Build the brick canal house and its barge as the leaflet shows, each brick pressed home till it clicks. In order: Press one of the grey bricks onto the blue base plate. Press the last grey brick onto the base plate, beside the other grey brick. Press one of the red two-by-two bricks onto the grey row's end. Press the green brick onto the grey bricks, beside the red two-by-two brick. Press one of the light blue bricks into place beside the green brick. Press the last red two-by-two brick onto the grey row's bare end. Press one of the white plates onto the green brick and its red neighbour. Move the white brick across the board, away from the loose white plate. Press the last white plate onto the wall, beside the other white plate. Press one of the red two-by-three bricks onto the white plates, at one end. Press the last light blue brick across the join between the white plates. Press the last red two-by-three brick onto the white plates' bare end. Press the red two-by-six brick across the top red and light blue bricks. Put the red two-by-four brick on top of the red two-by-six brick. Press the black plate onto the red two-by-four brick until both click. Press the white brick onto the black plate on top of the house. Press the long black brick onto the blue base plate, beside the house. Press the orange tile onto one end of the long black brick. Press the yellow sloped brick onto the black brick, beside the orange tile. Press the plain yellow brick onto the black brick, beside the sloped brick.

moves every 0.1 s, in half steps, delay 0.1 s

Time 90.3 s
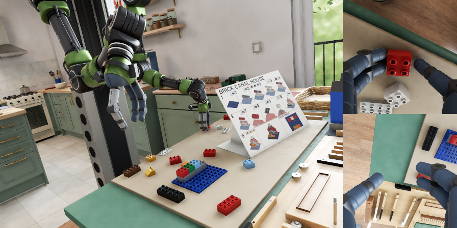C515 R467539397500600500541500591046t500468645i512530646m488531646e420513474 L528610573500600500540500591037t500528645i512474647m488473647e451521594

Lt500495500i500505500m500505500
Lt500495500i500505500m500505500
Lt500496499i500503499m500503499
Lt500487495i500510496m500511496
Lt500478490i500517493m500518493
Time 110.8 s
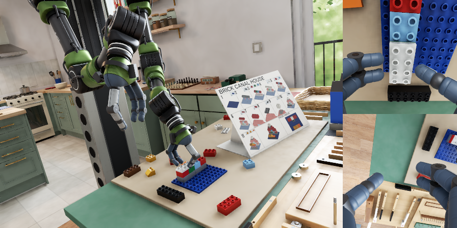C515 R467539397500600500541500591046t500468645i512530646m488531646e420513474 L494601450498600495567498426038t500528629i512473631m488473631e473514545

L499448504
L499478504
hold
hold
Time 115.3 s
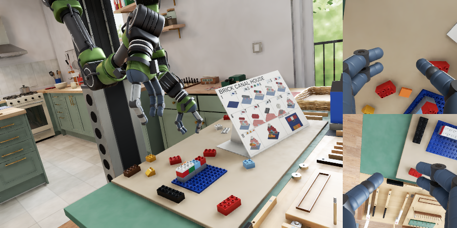C515 R483539404500600500541500591046t500468645i512530646m488531646e433513480 L508592515500600500590500456046t500532646i512469647m488469647e478522606

B514536500
B508521500
hold
hold
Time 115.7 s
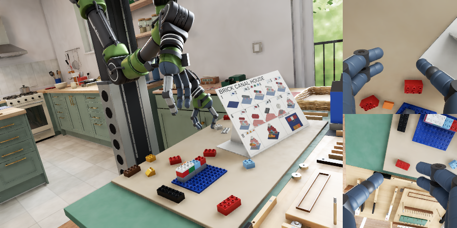C515 R498539412499600499541501591046t500468645i512530646m488531646e448513487 L523592522499600499590500456046t500532646i512469647m488469647e494522613

hold
hold
hold
hold
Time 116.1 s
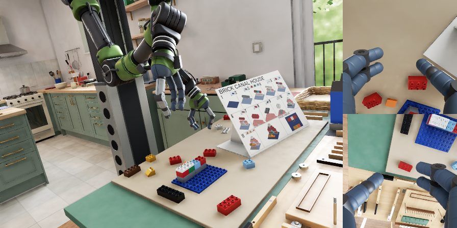C515 R494539410500600500542500591046t500468645i512530646m488531646e448513487 L520592520500600500590500455046t500532646i512469647m488469647e494522613

hold
hold
hold
hold
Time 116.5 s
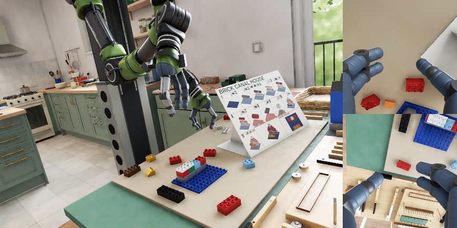C515 R496539411500600500542501591046t500468645i512530646m488531646e448513487 L522592521500600500590500456046t500532646i512469647m488469647e494522613

hold
hold
L509500520500492500500
L518502538500482500500
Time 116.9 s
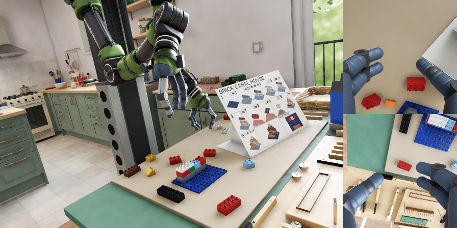C515 R495539410500600500542500591046t500468645i512530646m488531646e448513487 L521592521500600500590500456046t500532646i512469647m488469647e494522613

L526504563500472500500
L533506575500464500500
L538506584500462500500
L539506586500460500500
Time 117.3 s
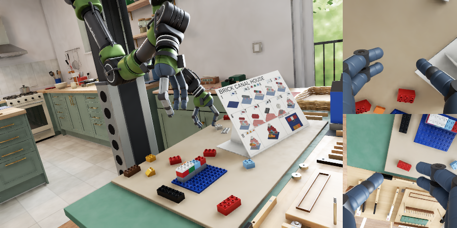C515 R495539411500600500542500591046t500468645i512530646m488531646e448513487 L526593531500600500596500472046t500532646i512469647m488469647e492521618

L539506586499460498500
L539506586501460497500
L539506586502460499500
L539506586502460499500
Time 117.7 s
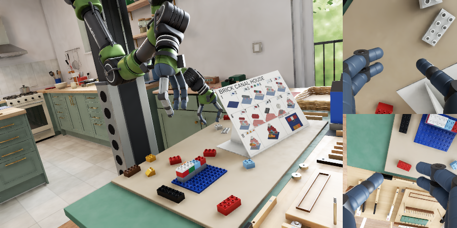C515 R495539411500600500542500591046t500468645i512530646m488531646e448513487 L533594546500600499600500496046t500532646i512469647m488469647e486519625

L539506586500458500500
L538506584499460498500
L532506574499464498500
L525504559502472499500
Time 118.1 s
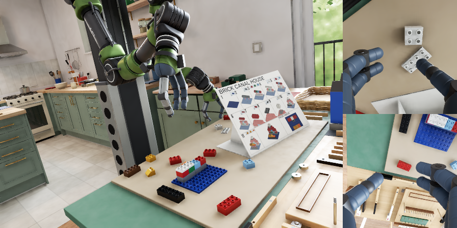C515 R495539411500600500542500591046t500468645i512530646m488531646e448513487 L540595561500600499598500521046t500532646i512469647m488469647e478517627

L515502537502482499500
hold
L502500506
hold
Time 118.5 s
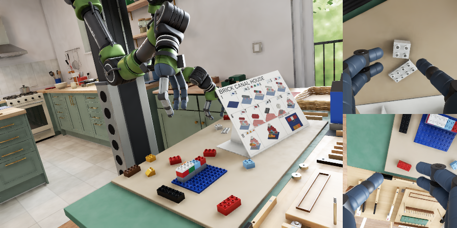C515 R495539411500600500542500591046t500468645i512530646m488531646e448513487 L543596567500600500595500531046t500532646i512469647m488469647e473516626

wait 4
L500500500
hold
hold
hold
L503532501500502500500
L504564501
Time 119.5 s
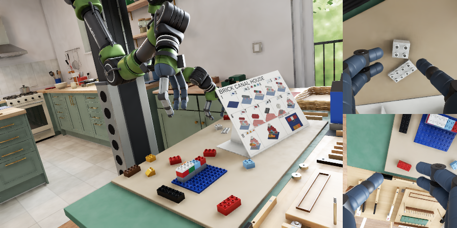C515 R495539411500600500542500591046t500468645i512530646m488531646e448513487 L543596567500600500595500531046t500532646i512469647m488469647e473516626

L504580501
L503572501
L501546502
L499522503
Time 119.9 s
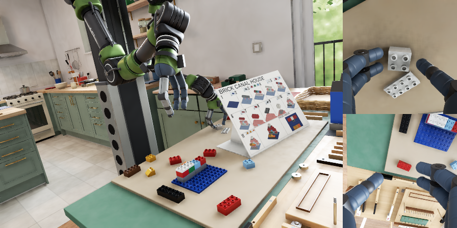C515 R495539411500600500542500591046t500468645i512530646m488531646e448513487 L544609567500600500595500530046t500532646i512469647m488469647e476518622

hold
hold
hold
Lt500495500i500505500m500504500
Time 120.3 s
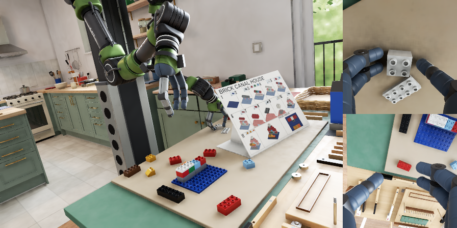C515 R495539411500600500542500591046t500468645i512530646m488531646e448513487 L544610567500600500595500530046t500532646i512469647m488469647e476518621

Li500506500m500505500
Lt500494500i500506500m500505500
Lt500494500i500506500m500505500
Lt500494500i500506500m500505500
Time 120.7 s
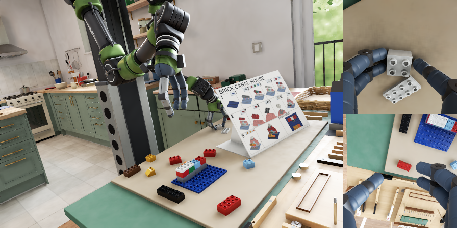C515 R495539411500600500542500591046t500468645i512530646m488531646e448513487 L544610567500600500595500530035t500526646i512475647m488474647e476518621

Lt500494500i500506500m500505500
Lt500499500i500502500m500505500
Lt500494498i500505498m500504499
Lt500485494i500513495m500511496
Lt500475489i500519493m500517494
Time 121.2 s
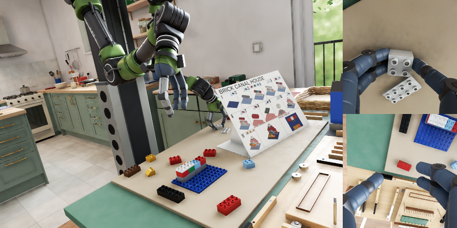C515 R495539411500600500542500591046t500468645i512530646m488531646e448513487 L544610567500600500595500530028t500523646i512478647m488477647e476518621

Lt500474488i500520492m500519493
Li500521492
L497496499
L494478494500496500500t500476490m500520493
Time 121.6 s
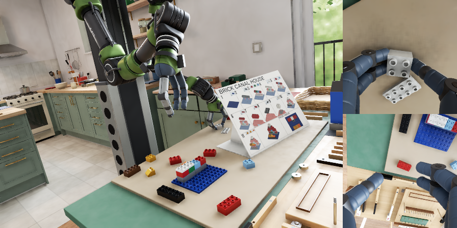C515 R495539411500600500542500591046t500468645i512530646m488531646e448513487 L544610567500600500595500530025t500521644i512479647m488478646e476518621

L486462484498490501500
L474466467498478501500
L459484449498468501500
L452500436499462503500
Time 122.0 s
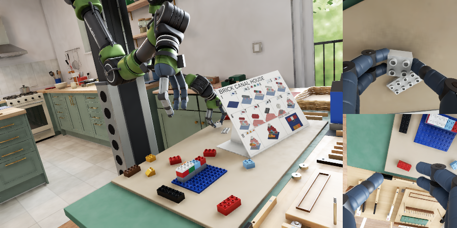C515 R495539411500600500542500591046t500468645i512530646m488531646e448513487 L542606564500600499594500535025t500521645i512479647m488478646e478518623

L448506431497458503500
L448508431498458505500
L447508434498458505500
L454508442499464504500
